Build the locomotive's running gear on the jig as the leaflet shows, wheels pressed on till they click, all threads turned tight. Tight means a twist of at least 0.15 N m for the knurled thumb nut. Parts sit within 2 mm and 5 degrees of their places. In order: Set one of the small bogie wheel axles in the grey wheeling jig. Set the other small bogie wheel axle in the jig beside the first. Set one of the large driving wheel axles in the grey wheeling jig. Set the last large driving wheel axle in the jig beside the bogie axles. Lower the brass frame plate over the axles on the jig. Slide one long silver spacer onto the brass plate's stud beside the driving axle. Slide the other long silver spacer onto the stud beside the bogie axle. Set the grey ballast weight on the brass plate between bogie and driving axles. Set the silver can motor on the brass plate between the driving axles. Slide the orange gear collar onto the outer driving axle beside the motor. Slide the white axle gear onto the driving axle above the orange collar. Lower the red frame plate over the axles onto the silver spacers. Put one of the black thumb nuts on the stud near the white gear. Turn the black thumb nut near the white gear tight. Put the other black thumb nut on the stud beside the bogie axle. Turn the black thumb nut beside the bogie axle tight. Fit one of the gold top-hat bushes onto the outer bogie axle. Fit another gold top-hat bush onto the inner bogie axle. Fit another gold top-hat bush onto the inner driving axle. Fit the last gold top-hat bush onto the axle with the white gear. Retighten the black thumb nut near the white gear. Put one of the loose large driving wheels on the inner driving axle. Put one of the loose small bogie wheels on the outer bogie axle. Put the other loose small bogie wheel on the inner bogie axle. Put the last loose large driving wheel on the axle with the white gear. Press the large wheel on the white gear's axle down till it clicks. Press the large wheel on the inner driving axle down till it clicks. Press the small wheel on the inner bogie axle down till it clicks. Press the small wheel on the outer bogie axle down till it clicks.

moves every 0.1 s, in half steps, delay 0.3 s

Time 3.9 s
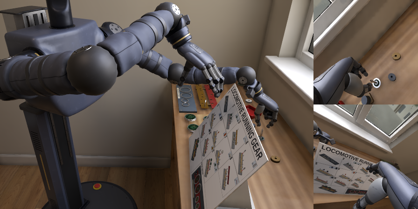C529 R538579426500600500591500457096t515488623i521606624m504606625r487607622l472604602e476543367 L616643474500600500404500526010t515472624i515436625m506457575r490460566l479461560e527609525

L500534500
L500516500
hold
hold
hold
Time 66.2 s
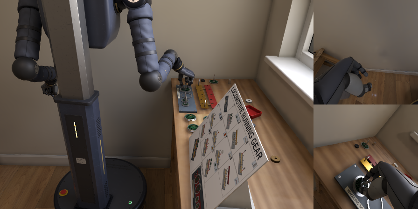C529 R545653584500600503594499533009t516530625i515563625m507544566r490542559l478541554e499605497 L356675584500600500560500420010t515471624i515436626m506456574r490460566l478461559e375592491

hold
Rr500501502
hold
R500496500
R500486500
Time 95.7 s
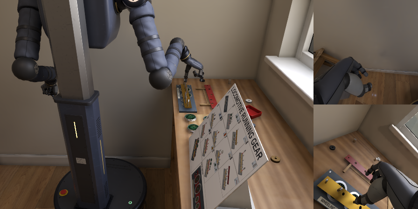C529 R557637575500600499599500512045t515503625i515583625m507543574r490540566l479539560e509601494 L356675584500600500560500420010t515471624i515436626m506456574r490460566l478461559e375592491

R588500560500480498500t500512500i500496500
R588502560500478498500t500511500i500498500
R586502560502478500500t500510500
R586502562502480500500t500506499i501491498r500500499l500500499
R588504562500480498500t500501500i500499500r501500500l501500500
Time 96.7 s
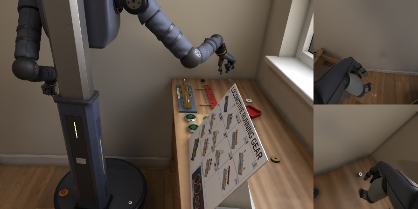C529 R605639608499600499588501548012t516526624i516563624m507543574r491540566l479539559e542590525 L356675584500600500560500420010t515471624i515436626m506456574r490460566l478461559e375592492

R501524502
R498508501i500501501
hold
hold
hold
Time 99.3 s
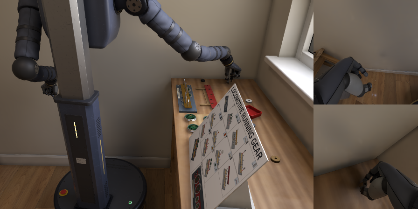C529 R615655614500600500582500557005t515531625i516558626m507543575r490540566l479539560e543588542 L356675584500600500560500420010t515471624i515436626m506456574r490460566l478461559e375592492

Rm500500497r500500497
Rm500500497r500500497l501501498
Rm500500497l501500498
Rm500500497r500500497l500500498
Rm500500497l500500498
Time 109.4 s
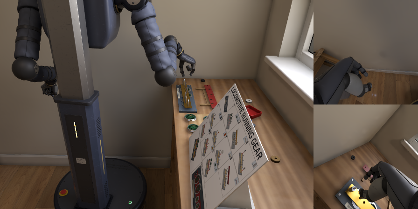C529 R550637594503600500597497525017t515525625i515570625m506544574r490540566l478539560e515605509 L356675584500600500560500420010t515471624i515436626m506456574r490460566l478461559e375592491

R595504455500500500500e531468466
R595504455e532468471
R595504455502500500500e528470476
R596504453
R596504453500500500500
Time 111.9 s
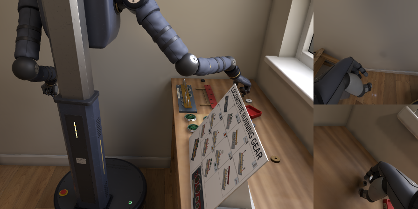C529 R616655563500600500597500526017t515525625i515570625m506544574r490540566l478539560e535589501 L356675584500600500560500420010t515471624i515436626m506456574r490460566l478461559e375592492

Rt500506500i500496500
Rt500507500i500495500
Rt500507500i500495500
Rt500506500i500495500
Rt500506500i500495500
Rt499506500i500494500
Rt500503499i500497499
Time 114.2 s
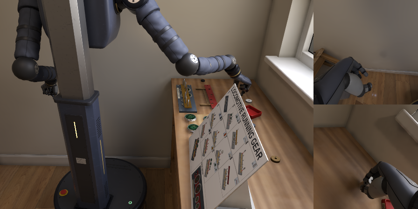C529 R616652563500600500597500526001t515536624i516561625m507544564r490542557l478540552e536589501 L356675584500600500560500420010t515471624i515436626m506456574r490460566l478461559e375592492

R414462465500520500500
R401482460500520500500e432518449
R397494457498518500500e427516452
R397500457498518500500e421516459
R399502459500520500500e416514464
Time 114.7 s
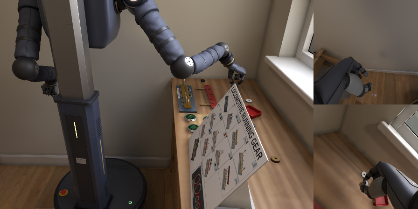C529 R604637558501600500599499513002t515536624i516561625m507545562r490543556l478541551e528589491 L356675584500600500560500420010t515471624i515436626m506456574r490460566l478461559e375592492

R397504459500520500500e415510467
R397504459498518500500e411506468
R397502459498518500500e425488462
R398502461498520500500e450464449
R403502460500518500500e458458451
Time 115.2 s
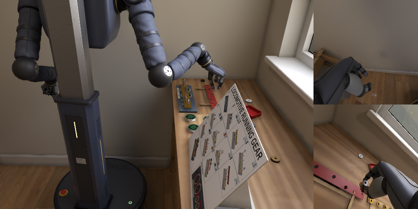C529 R576636547503600499600497494002t515536624i516561625m507545562r490543556l478541551e506593480 L356675584500600500560500420010t515471624i515436626m506456574r490460566l478461559e375592491

R408504462500518500500e441470463
R429506471500514502500e445484481
R455508483500508502500t503514495l500501500e472486487
R479506493e496490491
Re503496497
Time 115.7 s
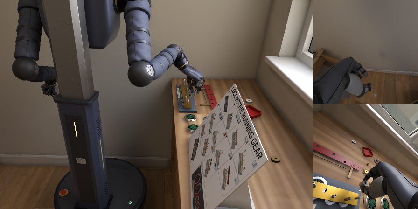C529 R550636535504600498597496477002t515536624i516561625m507545562r490543556l478541551e489586468 L356675584500600500560500420010t515471624i515436626m506456574r490460566l478461559e375592492

R500502500
hold
hold
R502504500
R504508499
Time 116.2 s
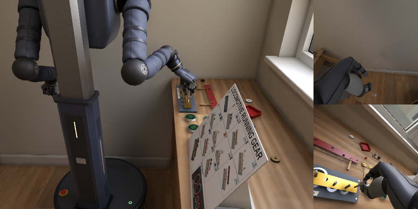C529 R544637533503600498596496474002t516536624i515561625m507545562r490543556l478542551e485584466 L356675584500600500560500420010t515471624i515436626m506456574r490460566l478461559e375592491

R502510499
R500510500
R500510500e509496498
R500510500e517494496
R500510500e522492495
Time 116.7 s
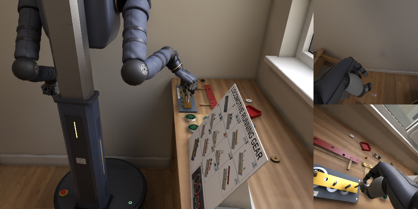C529 R544639533503600498596496474002t516536624i515561625m507545562r490543556l478542551e485584466 L356675584500600500560500420010t515471624i515436626m506456574r490460566l478461559e375592491

R500510500e521492497
R500510500e519492496
R500510500e519494496
R500510500e521492497
R500510500e519494498
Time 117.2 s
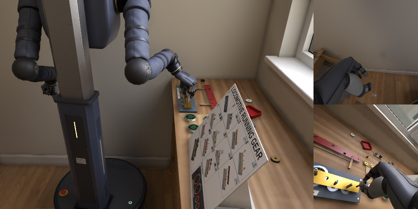C529 R544642533503600498596496474002t516536624i515561625m507545562r490543556l478542551e489583465 L356675584500600500560500420010t515471624i515436626m506456574r490460566l478461559e375592491

R500510500e510498500
R500510500e503502503
R498510500e499502504
R498510500e497502503
R500510500e499504504
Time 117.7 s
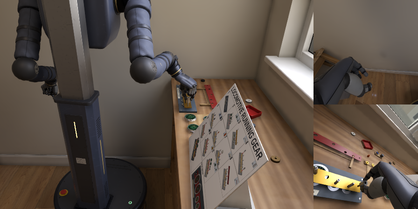C529 R544644533503600498596496474002t516536624i515561625m507545562r490543556l478542551e494581465 L356675584500600500560500420010t515471624i515436626m506456574r490460566l478461559e375592491

R502510500e501504504
R500510500e501502504
R500510500
R500510500
R500510500
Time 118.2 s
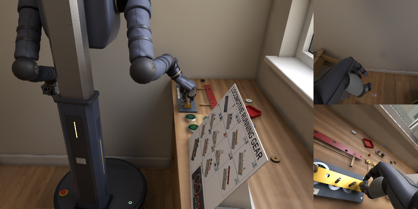C529 R544647533503600498596496474002t516536624i515561625m507545562r490543556l478542551e493582465 L356675584500600500560500420010t515471624i515436626m506456574r490460566l478461559e375592491

R500508500
R500506500
hold
hold
hold
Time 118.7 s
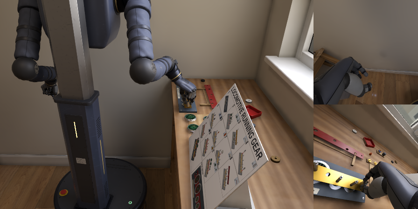C529 R544650533503600498596496474002t516536624i515561625m507545562r490543556l478542551e493583466 L356675584500600500560500420010t515471624i515436626m506456574r490460566l478461559e375592491

hold
Rt501510497i501490497
Rt500503499i500497499
Rt500499500i500501500
Rt500498500i500502500
Rt500497500i500503500
Rt501495500i500504500m500500501
Rt500492500i500505500m500500502r500498503l500499501
Ri500503500m500498507r500498506l501498505
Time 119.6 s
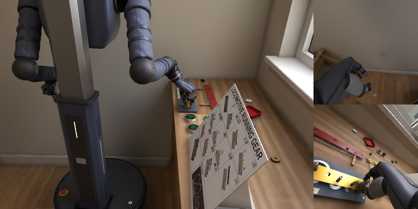C529 R544650533503600498596496474005t515534624i515563625m507545562r490543556l478542551e493583466 L356675584500600500560500420010t515471624i515436626m506456574r490460566l478461559e375592491

Rm500499508l501499504
Rm499499507l501499506
Rm500500502r500500502
Rm500500502r500500502l501499503
Rm500500502r500500502l500500501
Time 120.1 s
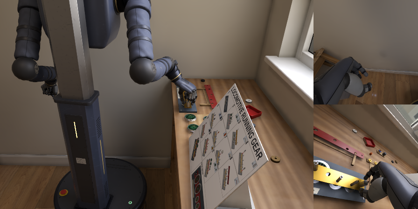C529 R544650533503600498596496474015t515526624i515568625m507543570r490541561l478540555e493583466 L356675584500600500560500420010t515471624i515436626m506456574r490460566l478461559e375592491

Rr500500502l500500501
Rm500500502r500500502
R500496500t500496500i500504500
R500486500
R498474500
R498454500
R507440496500502500500t500499500e513482489
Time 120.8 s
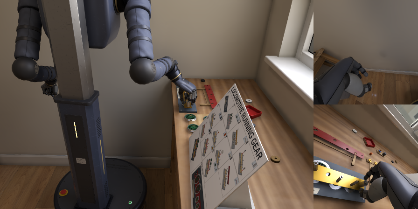C529 R544650533503600498596496474016t515525624i515569625m507543574r490540565l479539559e493583466 L356675584500600500560500420010t515471624i515436626m506456574r490460566l478461559e375592491

R534446479500506500500e520476486
R561462461500512500500e500486490
R578480449500514500500e493496496
R584494442500512500500
R586502440502512500500e504500501
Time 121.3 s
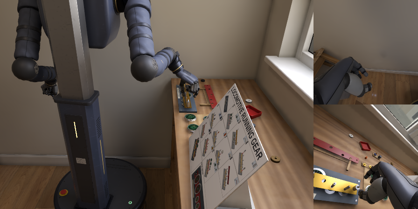C529 R547638531503600498596496472021t515522624i515572625m507543574r490540566l479539559e495579463 L356675584500600500560500420010t515471624i515436626m506456574r490460566l478461559e375592491

R588504441502512500500e504510507
R588504441500512500500e506522518
R588502441500512500500e511530523
R586504440500514500500e515534530
R586506440500514500500e531522524
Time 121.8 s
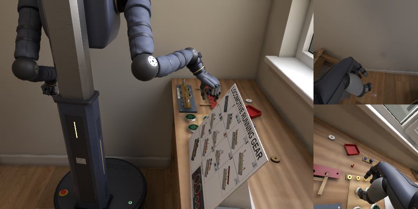C529 R569636516502600499592498460021t515521624i515572625m507543574r490540566l479539559e495578463 L356675584500600500560500420010t515471624i515436626m506456574r490460566l478461559e375592491

R588506443500512500500e546502515
R588508443500512498500e554494513
R583512444500512498500
R572520449500512500500
R546526470500508500500
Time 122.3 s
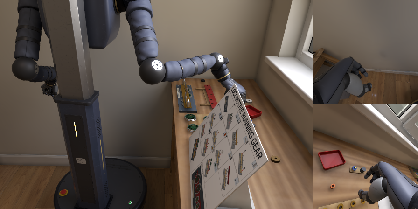C529 R593637499500600499586500450021t515521624i515572625m507543574r490540566l479539559e503584469 L356675584500600500560500420010t515471624i515436626m506456574r490460566l478461559e375592491

R522528487498506500500
R505518495
hold
R498500501500500498500
hold
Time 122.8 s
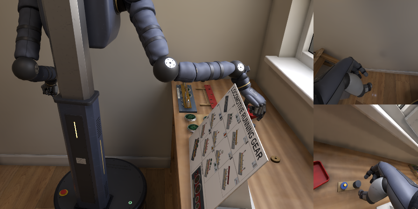C529 R609643489500600500582500442021t515521624i515572625m507543574r490540566l479539559e514584473 L356675584500600500560500420010t515471624i515436626m506456574r490460566l478461559e375592492

R501502502
R506508501
R508516502
R508530502
R506540501502498500500
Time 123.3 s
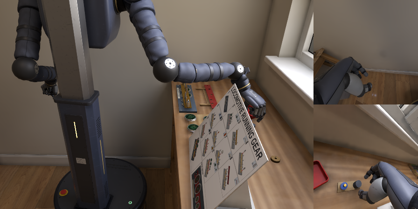C529 R609644489500600500581499442021t515521624i515572625m507543574r490540566l479539559e514584474 L356675584500600500560500420010t515471624i515436626m506456574r490460566l478461559e375592492

R502534500
R500522500
R498510500
hold
R500500500
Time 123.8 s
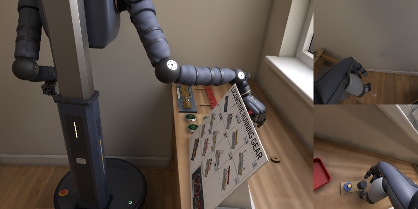C529 R611652489500600501582500443021t515521624i515572625m507543574r490540566l479539559e515587477 L356675584500600500560500420010t515471624i515436626m506456574r490460566l478461559e375592492

hold
Rt500505500i499495500
hold
Ri500495500
Rt500504500i500494500
hold
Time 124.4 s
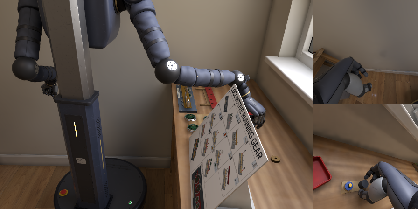C529 R611653489500600501582500443018t515524624i515570625m507543574r490540566l479539559e515587477 L356675584500600500560500420010t515471624i515436626m506456574r490460566l478461559e375592492

Rt500504500i501494500
Rt500499500i500498500
Rt500504499i501494498m500500499
Rt501509497i502489496m500500497r500500497l500500497
Rt501513497i502487496l501500497
Rt501513497m500500497r500500497
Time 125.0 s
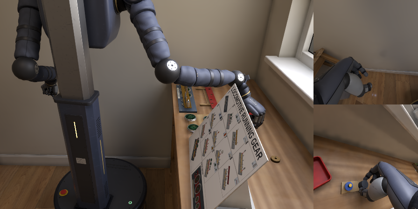C529 R611653489500600501582500443011t515527624i515564626m507543574r490540566l479539559e515587477 L356675584500600500560500420010t515471624i515436626m506456574r490460566l478461559e375592492

Rt501514497m500500497r500500497l501501498
Rm500500497l500500498
Rm500500497r500500497l500500498
Ri502487496m500500497r500500497l500500498
R500496500
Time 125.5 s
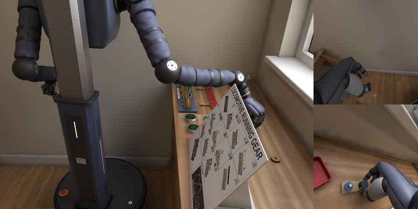C529 R611653489500600501582500443009t515529624i515562625m507543570r490540561l479540556e515587477 L356675584500600500560500420010t515471624i515436626m506456574r490460566l478461559e375592492

R500488500m500500497r500501498l500501498
R500474500
R498456500e500482482
R495442505m500501498r499501499l500501499e497478477
R480436522500492500500t502513496e488480474
